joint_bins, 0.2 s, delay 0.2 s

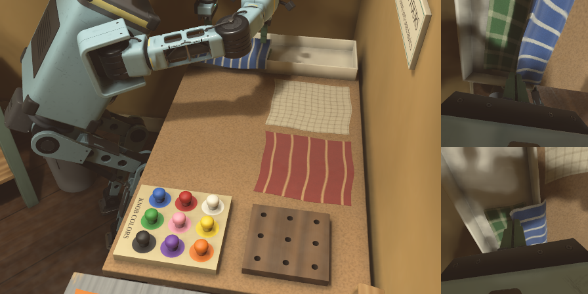R joints 135 19 -87 74 96 -102 84, 598 -110 893, -3 -6 -100, -47 -88 6, 2. L joints 136 14 -84 105 103 -92 62, 427 -14 892, -3 -7 -100, -49 -87 8, 2. Torso joints 265. Base. Camera -1 -1460 1730, 23 70 -67, 95 -32 -1

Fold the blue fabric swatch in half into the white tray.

124 121 126 119 125 129 125 0 122 135 127 131 124 133 123 0 128 128 128 128
